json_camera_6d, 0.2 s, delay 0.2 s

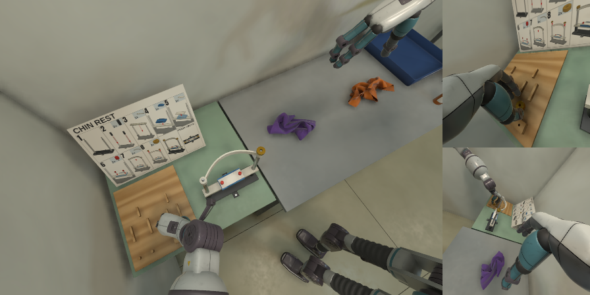R 383 -249 543, 2 41 91, -98 21 -7, 119, tips 21 -14 152, 30 130 154, 6 130 155. L -160 288 746, -1 40 91, 98 17 -6, 34, tips 22 -32 153, 34 -85 155, 9 -86 154. Base. Camera 837, -2 -40 -91
{"right": {"position": [0.383, -0.249, 0.543], "rotation": [0.218, 0.890, -0.402, -0.976, 0.207, -0.070], "gripper": 0.119, "thumb": [0.021, -0.014, 0.152], "index": [0.030, 0.130, 0.154], "middle": [0.006, 0.130, 0.155]}, "left": {"position": [-0.160, 0.288, 0.746], "rotation": [0.185, -0.898, 0.400, 0.983, 0.175, -0.063], "gripper": 0.034, "thumb": [0.022, -0.032, 0.153], "index": [0.034, -0.085, 0.155], "middle": [0.009, -0.086, 0.154]}, "base": [0.000, 0.000, 0.000]}

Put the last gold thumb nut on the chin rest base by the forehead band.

{"right": {"position": [0.383, -0.248, 0.542], "rotation": [0.218, 0.890, -0.401, -0.976, 0.207, -0.070], "gripper": 0.119, "thumb": [0.021, -0.014, 0.152], "index": [0.030, 0.130, 0.154], "middle": [0.006, 0.130, 0.155]}, "left": {"position": [-0.158, 0.296, 0.764], "rotation": [0.185, -0.898, 0.398, 0.983, 0.175, -0.062], "gripper": 0.026, "thumb": [0.022, -0.036, 0.153], "index": [0.034, -0.079, 0.155], "middle": [0.009, -0.081, 0.154]}, "base": [0.000, 0.000, 0.000]}
